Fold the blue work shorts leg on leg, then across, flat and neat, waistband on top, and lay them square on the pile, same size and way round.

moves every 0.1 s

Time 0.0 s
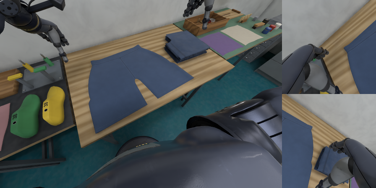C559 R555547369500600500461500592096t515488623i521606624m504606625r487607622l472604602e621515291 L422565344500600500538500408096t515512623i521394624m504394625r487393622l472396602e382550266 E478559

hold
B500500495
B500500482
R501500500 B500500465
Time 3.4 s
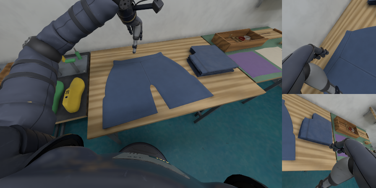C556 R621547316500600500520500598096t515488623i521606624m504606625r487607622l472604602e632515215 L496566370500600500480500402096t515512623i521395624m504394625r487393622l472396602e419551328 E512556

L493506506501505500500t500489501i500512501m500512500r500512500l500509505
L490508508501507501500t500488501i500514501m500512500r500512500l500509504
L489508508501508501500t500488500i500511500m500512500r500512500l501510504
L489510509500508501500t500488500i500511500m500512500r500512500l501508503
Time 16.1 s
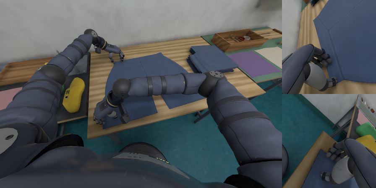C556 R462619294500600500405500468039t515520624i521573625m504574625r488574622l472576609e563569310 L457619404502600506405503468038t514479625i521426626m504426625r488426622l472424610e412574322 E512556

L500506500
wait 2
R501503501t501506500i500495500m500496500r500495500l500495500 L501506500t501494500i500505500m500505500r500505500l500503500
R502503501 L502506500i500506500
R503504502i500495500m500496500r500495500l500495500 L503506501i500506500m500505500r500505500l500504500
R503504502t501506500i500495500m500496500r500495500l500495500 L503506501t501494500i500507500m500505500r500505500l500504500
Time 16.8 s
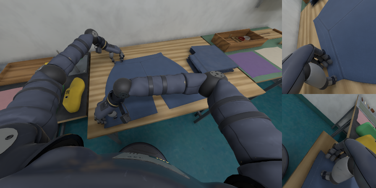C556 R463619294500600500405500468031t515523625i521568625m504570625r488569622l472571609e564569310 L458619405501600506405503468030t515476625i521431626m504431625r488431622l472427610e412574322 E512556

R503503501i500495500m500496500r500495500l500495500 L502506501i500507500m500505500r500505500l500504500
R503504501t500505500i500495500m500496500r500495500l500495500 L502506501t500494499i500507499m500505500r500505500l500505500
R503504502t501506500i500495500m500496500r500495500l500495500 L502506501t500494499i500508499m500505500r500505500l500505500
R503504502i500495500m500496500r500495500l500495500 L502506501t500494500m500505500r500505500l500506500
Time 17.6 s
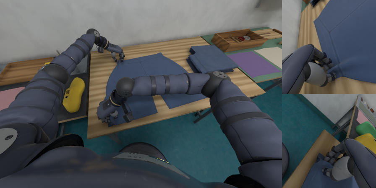C556 R465619295499600500405500468013t514531625i521558626m504561626r487556622l472558609e567569310 L461618405502600506405504468011t515469626i521443626m504443626r488443622l472441610e414574323 E512556

R504504502i500494500m500494500r500494499l501495500 L502507502t500497499i500502499m500506499r500505500l500506499
R504504502i500493499m500494499r500494500l500495500 L503507501m500507499r500506500l501507499
R504504502i500497498m500493499r500495500l500495500 L502507501m500506499r500506500l501506500
Rm500493499r500496500l500496500 Lm500506499
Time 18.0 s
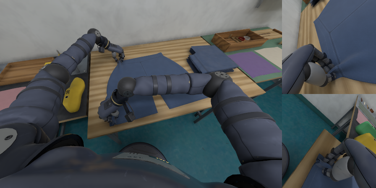C556 R466619295499600500405499468012t513529625i521555626m504556626r487549622l472552609e568569309 L462618406502600506405503468009t515470625i521445625m504448626r488450622l472449609e415574323 E512556

Rm500493499 L500506501t501488497i500503499m500503498l500501500
Rm500494499 Lt502473491i499511496m501506496
R501505501i499500500m500494499 Lt504461482i499518492m501510494
R501504501t503519495i499494498m500496498 Lt504462480i499520491m501511494
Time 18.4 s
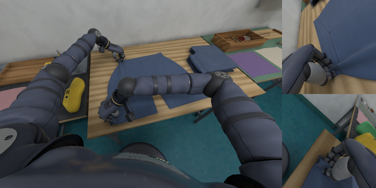C556 R466619295499600500405499468008t514529625i521554625m504551626r487547622l472549609e568569309 L462619406502600506405503468002t516464624i521446625m504448626r488452622l472450609e415574323 E512556

Rt505534487i499486494m501492495 Lm501512494l500501500
Rt507542479i499480491m501490494 Lt504463480
Li500520490m501512494
Rm502489494 Lt505463480m501513494
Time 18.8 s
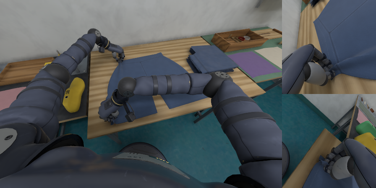C556 R466619295499600500405500468000t513537624i520551625m502550625r487546622l472549609e568570309 L462619406502600506405503468001t516463624i519446625m504448626r488453622l472451609e415574323 E512556

Rt507537480i499481490 Li500521490
Rm502488494 Lt505462480
Ri499481491
hold
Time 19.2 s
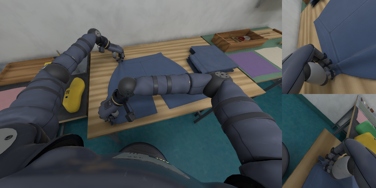C556 R466619295499600500405499468000t514537624i521551625m505550625r487547622l472549609e568570309 L462619406502600506405504468000t517463624i521446625m504449626r488453622l472451609e415574323 E512556

Lm501513493
Rt506538480
hold
R501499501 L500504500499501502500
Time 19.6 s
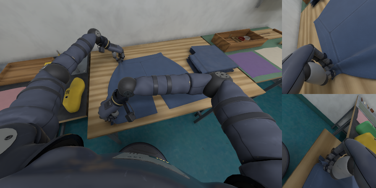C556 R466619295499600500405499468000t514538624i520551625m504550625r487547622l472549609e568570309 L462619406502600506405504468000t517463624i522446625m506448626r488453622l472451609e415574323 E512556

R501495501499501499500i499480490m501487494 L500502500499501504500
R501490501 L500499500
R501485500 L500495500
R501482500t507538480i499479490 L501491500
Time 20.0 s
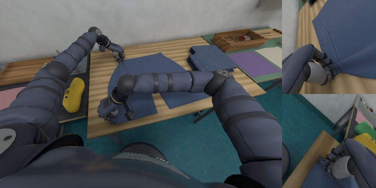C556 R467615295500600499405500469000t514538624i520551625m502548625r487547622l472549609e568567309 L462618405498600505405500469000t517462624i522446625m506448626r488453622l472451609e416572323 E512556

R502479501 L502488500501500501500
R504477501 L502487501
R505476501t507539479m503488494 L502486501501500500500
R506475502 L503486501501500500500
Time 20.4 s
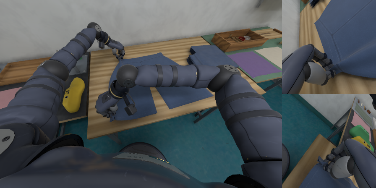C556 R468605295500600500405500469000t514538624i520551625m503549626r487547622l472549609e569562310 L463612406498600506405500469000t517462624i522446625m506448626r488453622l472451609e415570324 E512556

R507474502 L504486501502500501500
R508475502 L505485501502500501500
R509476502 L505486501502500501500
R509478503m500487492e506484500 L505488501503500501500
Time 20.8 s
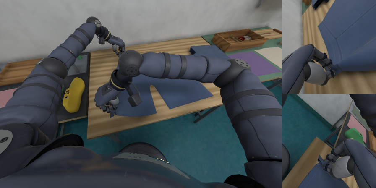C556 R472592297500600500405500469000t515538624i520551625m505549627r487547622l472549609e573555310 L465605406496599510405499469000t517462624i522446625m506448626r488453622l472451609e415568325 E512556

R508482502e506487500 L505490501503500500500e498496500
R504489501 L503494501
Ri499478489 L501497500
Rm503489494
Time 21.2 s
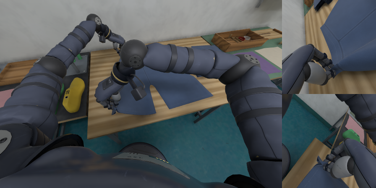C556 R474589297500600499405500469000t514539624i520552625m502548625r487547622l472549609e574553310 L466603407496599512405500469000t517462624i522446625m506448626r488453622l472451609e415567325 E512556

hold
hold
Rm501488493
hold
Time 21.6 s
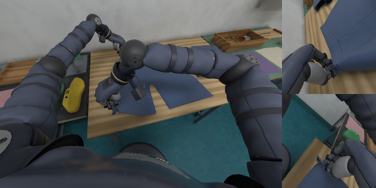C556 R474589297500600499405500469000t515539624i521551625m504549626r487547622l472549609e574553310 L466603407496599512405500469000t517462624i522446625m506448626r488453622l472451609e415567324 E512556

hold
hold
hold
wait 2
R507487501 L504491501502500501500
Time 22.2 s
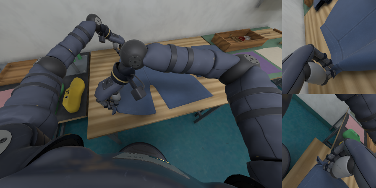C556 R474588297500600499405500469000t515539624i521551625m503548626r487547622l472549609e574553310 L466603407496599512405500469000t517462624i522446625m506448626r488453622l472451609e415567324 E512556

R513474503501500500500 L508483501504500502500
R517471504 L511481501504500502500
R518475504 L511484502504499501500
R518477505 L511486503504500501500
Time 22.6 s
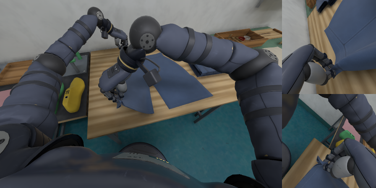C556 R481576299500600501405500469000t515539624i521551625m503548626r487547622l472549609e579549309 L470595408494598518405500469000t517462624i522446625m506448626r488453622l472451609e415564325 E512556

R518477506 L510488503503500501500
R520478506 L511488503503500501500
R522479506 L512488502504500501500
R523481507 L513489503504500501500
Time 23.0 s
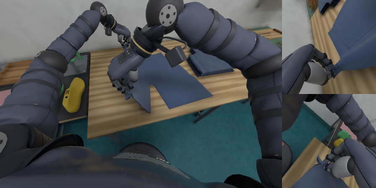C556 R491567302500600501405500469000t515539624i521551625m503548626r487547622l472549609e586545307 L475590409492597523405500469000t517462624i522446625m506448626r488453622l472451609e418562327 E512556

R523482507e515491493 L513490503504500501500
R524483508 L513491504504500502500
R524484508499500501500 L514491504503500503500
R526486507499500502500 L515492504503500504500
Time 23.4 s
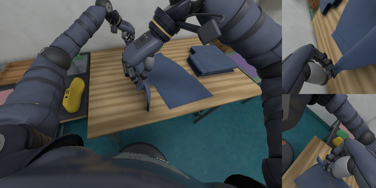C556 R501560306499600500405499469000t515539624i521551625m503548626r487547622l472549609e594543303 L481586411489595528405498469000t517462624i522446625m506448626r488453622l472451609e422560329 E512556

R527487508499499502500 L515493504503500505500
R527488508499500502500 L515494504503500505500
R527489508499500503500 L515494504503500505500
R528491508499500503500 L516495504503500505500
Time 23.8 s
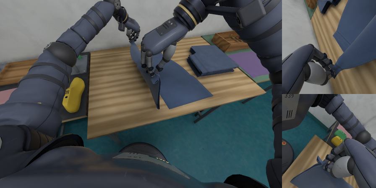C556 R513555310494600499405494469000t515539624i521551625m503548626r487547622l472549609e602545299 L488584413482593532405492469000t517462624i522446625m506448626r488453622l472451609e429557331 E512556

R529493509499500502500e518503488 L517496504503501505500
R529494509499500502500e517502488 L516496504502501504500
R529495508499500503500e516504488 L516497505502500504500
R529497509499500503500 L516498505501500504500
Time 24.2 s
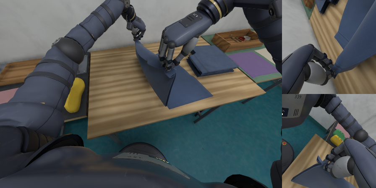C556 R526553314490599497406489469000t515539624i521551625m503548626r487547622l472549609e610548294 L495583416476591534406487469000t518462624i522446625m506448626r488453622l472451609e437554333 E512556

R529498509499500502500 L516499505500500504500
R529499509499500502500 L517500505500500504500
R527501508499500503500 L515501504499500504500
R517501504 L509500502
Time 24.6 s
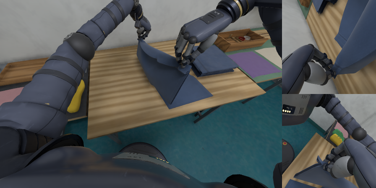C556 R537553318486599496406485469000t515539624i521551625m503548626r487547622l472549609e615551289 L501582418471590533407481469000t518462624i522446625m506448626r488453622l472451609e448550333 E512556

hold
hold
hold
hold
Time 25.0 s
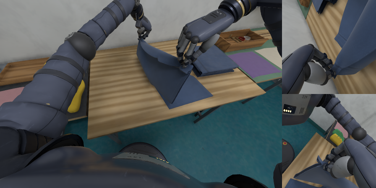C556 R538553318486599496406485469000t515539624i521551625m503548626r487547622l472549609e616551288 L501583418471590533407481469000t518462624i522446625m506448626r488453622l472451609e450550333 E512556

R501500500
L501500501
hold
hold
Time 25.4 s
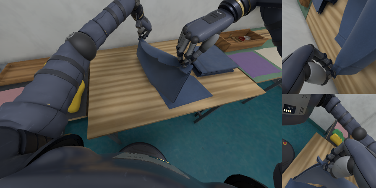C556 R538553318486599496406485469000t515539624i521551625m503548626r487547622l472549609e616551288 L501583418471590533407481469000t518462624i522446625m506448626r488453622l472451609e450550333 E512556

L500499500
hold
hold
hold
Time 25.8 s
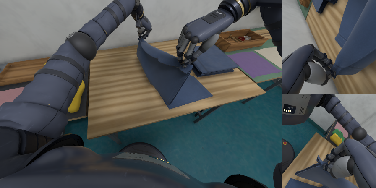C556 R538553318486599496406485469000t515539624i521551625m503548626r487547622l472549609e616551288 L502582418471590533407481469000t518462624i522446625m506448626r488453622l472451609e450550333 E512556

hold
hold
hold
hold
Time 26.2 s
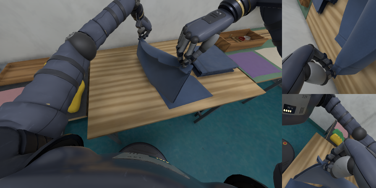C556 R538553318486599496406485469000t515539624i521551625m503548626r487547622l472549609e616551288 L502582418471590533407481469000t518462624i522446625m506448626r488453622l472451609e450550333 E512556

hold
hold
hold
hold
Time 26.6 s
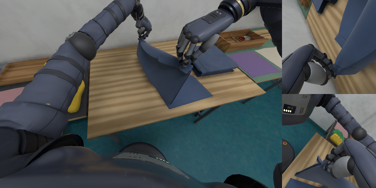C556 R538553318486599496406485469000t515539624i521551625m503548626r487547622l472549609e616551288 L502582418471590533407481469000t518462624i522446625m506448626r488453622l472451609e450550333 E512556

hold
hold
hold
hold
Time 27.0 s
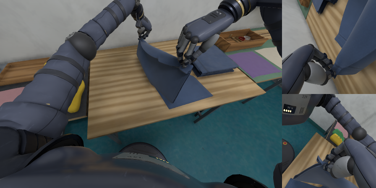C556 R538553318486599496406485469000t515539624i521551625m503548626r487547622l472549609e616551288 L502582418471590533407481469000t518462624i522446625m506448626r488453622l472451609e450550333 E512556

hold
hold
hold
hold
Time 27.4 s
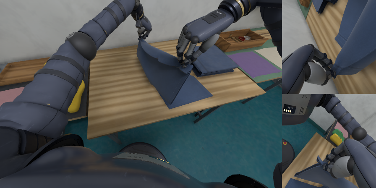C556 R538553318486599496406485469000t515539624i521551625m503548626r487547622l472549609e616551288 L502582418471590533407481469000t518462624i522446625m506448626r488453622l472451609e450550333 E512556

hold
hold
hold
hold
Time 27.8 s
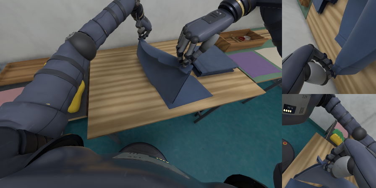C556 R538553318486599496406485469000t515539624i521551625m503548626r487547622l472549609e616551288 L502582418471590533407481469000t518462624i522446625m506448626r488453622l472451609e450550333 E512556

hold
hold
hold
hold
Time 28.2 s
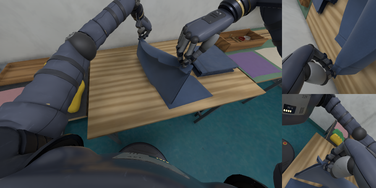C556 R538553318486599496406485469000t515539624i521551625m503548626r487547622l472549609e616551288 L502582418471590533407481469000t518462624i522446625m506448626r488453622l472451609e450550333 E512556

hold
hold
L499500500
R499499500 L498500500 B500500499
B500500497
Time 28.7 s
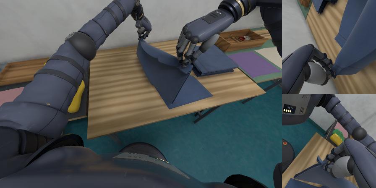C556 R538553318486599496406485469000t515539624i521551625m503548626r487547622l472549609e616551289 L501583418471590533407481469000t518462624i522446625m506448626r488453622l472451609e449550333 E512556

R499500500500499500500 L498500500 B500500496
R499500500 L497500500 B500500494
R498500500 L495500500500499500500 B500500493
R497499501500499500500 L494500499 B500500492
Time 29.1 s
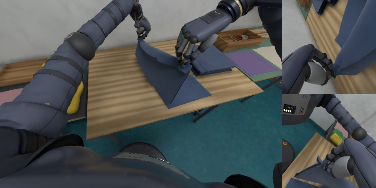C556 R537553318486599496406485468000t515539624i521551625m503548626r487547622l472549609e615551289 L500583418470590533407481469000t518462624i522446625m506448626r488453622l472451609e448550333 E512556

R496499501 L492499499501499500500 B500500491
R495499501500499500500 L489500500501498500500 B500500489
R494499502500498500500 L488500500500498500500 B500500488
R493500502500498500500 L487500500499498500500 B500500487
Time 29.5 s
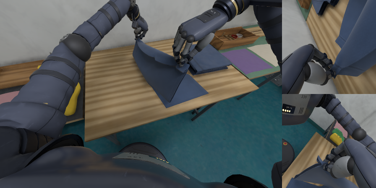C556 R535553319486599495407485466000t515539624i521551625m503548626r487547622l472549609e613551291 L496583418470590533408481466000t518462624i522446625m506448626r488453622l472451609e444551333 E512556

R492500502500498500500 L485499500500498500500e487498500 B500500486
R492499503500497500500 L483499499500498500500 B500500485
R491499503500497500500 L481499499500497500500 B500500484
R490500502500497500500 L480501499500497500500 B500500483
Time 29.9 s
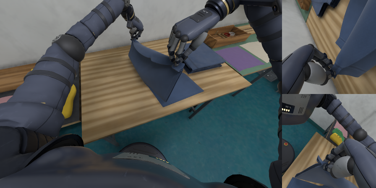C556 R531553321486599495409485462000t515539624i521551625m503548626r487547622l472549609e610551294 L488583418469590531409481463000t518462624i522446625m506448626r488453622l472451609e438552333 E512556

R490500503500497500500 L479500499500497501500 B500500482
R489499503500497500500 L478499498500497501500 B500500481
R488499503500497500500 L477499498500497500500 B500500480
R487499503500496500500 L475500498500496500500 B500500479
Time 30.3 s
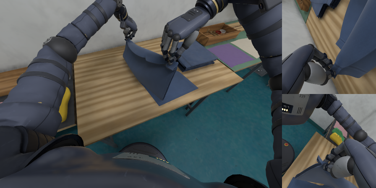C556 R526553322486599494410485458000t515539624i521551625m503548626r487547622l472549609e605551297 L478583417467589530411481459000t518462624i522446625m506448626r488453622l472451609e430553331 E512556

R487500503500496500500e489495507 L474501497500496500500 B500500478
R487500502500496500500 L473500496500496500500e478501494 B500500478
R486499502500496500500 L472499496500496500500e478499493 B500500478
R485499503500496500500 L471499495500496500500e478500492 B500500477
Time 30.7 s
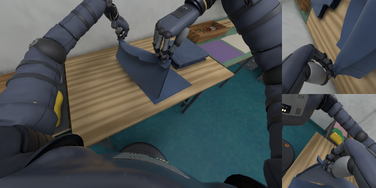C556 R520552323487599493413485453000t515539624i521551625m503548626r487547622l472549609e599548301 L466582415465589528414481453000t518462624i522446625m506448626r488453622l472451609e420553328 E512556

R484500502500496500500 L471500494500495500500 B500500476
R485500502500496500500 L471500494500495500500 B500500476
R485500502500495500500 L470500494500496500500 B500500476
R484499502500495500500 L469500493500496500500 B500500476
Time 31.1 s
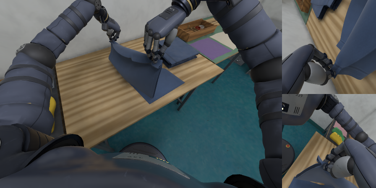C556 R513553324487599492417485447000t515539624i521551625m503548626r487547622l472549609e592548304 L453583412464590526417481447000t518462624i522446625m506448626r488453622l472451609e411555324 E512556

R483499501500496500500 L469500492500495500500 B500500476
R483499501500496500500 L469499492500495500500 B500500475
R484500501500495500500 L469499491500495501500 B500500475
R484500501500495500500 L470500490499495501500 B500500476
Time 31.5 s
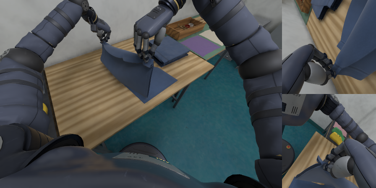C556 R506553325488599491421485441000t515539624i521551625m503548626r487547622l472549609e585547307 L440583408461589523421481441000t518462624i522446625m506448626r488453622l472451609e402556319 E512556

R483499501500495500500 L469500490499495500500 B500500476
R483499500500495500500 L469500489500495500500 B500500476
R483499499500496500500 L470500489500496500500 B500500476
R484499499501496500500 L471500488500496500500e481497484 B500500477
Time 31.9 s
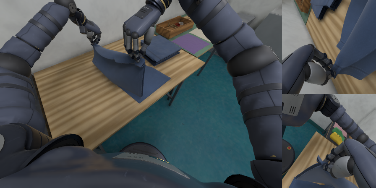C556 R498553325489599490425485435000t515539624i521551625m503548626r487547622l472549609e576546309 L426583403460590520426481436000t518462624i522446625m506448626r488453622l472451609e394556312 E512556

R484500499501495500500 L471499488500495500500 B500500477
R484500499500495500500e484493502 L472499488500495500500 B500500478
R484499499500496500500e484492502 L473500488500496500500 B500500478
R485499498500496500500 L473500487500496500500 B500500479
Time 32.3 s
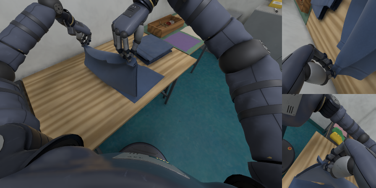C556 R491553325490599490430486430000t515539624i521551625m503548626r487547622l472549609e569543310 L414583398459590517430481431000t518462624i522446625m506448626r488453622l472451609e386555305 E512556

R486499498500496500500 L475500487500496500500 B500500480
R486499498500496500500 L476499487500496500500 B500500481
R486500498500496500500 L476499487500496501500 B500500482
R487500498500496500500 L477500488500496501500 B500500482
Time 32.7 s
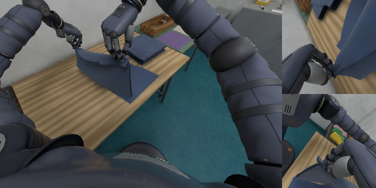C556 R484553324490599489435485426000t515539624i521551625m503548626r487547622l472549609e561542311 L403582392458589515435481427000t518462624i522446625m506448626r488453622l472451609e380554297 E512556

R488499497500497500500 L479500488500496500500 B500500483
R489499497500497500500 L481500488500496500500 B500500484
R489499497500497500500 L481499488500497500500 B500500486
R489500497500497500500 L482499489500497500500 B500500487
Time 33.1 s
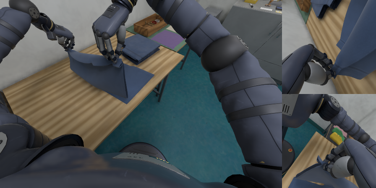C556 R479553323491599488438485423000t515539624i521551625m503548626r487547622l472549609e555541311 L394582386457589512439481423000t518462624i522446625m506448626r488453622l472451609e376554291 E512556

R490500498500497500500 L483500489500497500500 B500500488
R492499498500497500500 L486500490499497500500 B500500489
R493499498500498500500 L487500491 B500500491
R493500498500498500500 L488500492500498500500 B500500492
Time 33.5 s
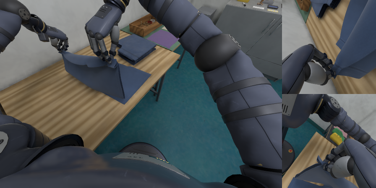C556 R475552322491599488442485420000t515539624i521551625m503548626r487547622l472549609e550540310 L387583382457590510442481421000t518462624i522446625m506448626r488453622l472451609e374553286 E512556

R494500498500498500500 L489499492 B500500493
R495499498 L491499493500498500500 B500500494
R496499498500499500500 L493500495 B500500495
R496500498 L495500496500499501500
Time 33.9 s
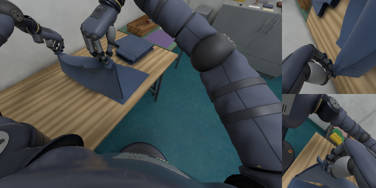C556 R473553321492599488444485419000t515539624i521551625m503548626r487547622l472549609e547540310 L383582379457590509444481419000t518462624i522446625m506448626r488453622l472451609e372552282 E512556

R497500499500499500500 L495500496 B500500499
R494499498500498500500 L490500492500498500500
R494499496500498500500 L490499491 B501500501
R497499495 L495499493 B503500503
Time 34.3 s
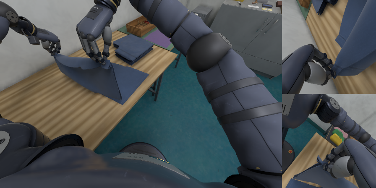C556 R470553320492599487446485417000t515539624i521551625m503548626r487547622l472549609e544539309 L380582376456590508446481418000t518462624i522446625m506448626r488453622l472451609e371551279 E512556

R501500495 L500500496 B505500506
R502500495 L502500497 B507500508
R502500493500501500500e509499501 L503500496 B509500509
R502500491500502500500 L504500495500501500500 B510500511
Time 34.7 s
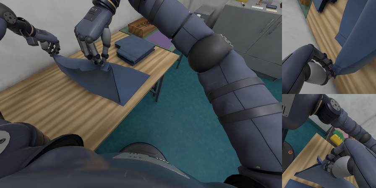C556 R470553318492599488445485418000t515539624i521551625m503548626r487547622l472549609e546540310 L380582374456590508446481418000t518462624i522446625m506448626r488453622l472451609e370551277 E512556

R504499490500502500500 L506500495500502500500 B511500512
R505499489500502500500 L508499495500502500500 B513500513
R505500489500502500500 L510499496500503500500 B514500514
R506500489500502500500 L511500497500503500500 B514500515
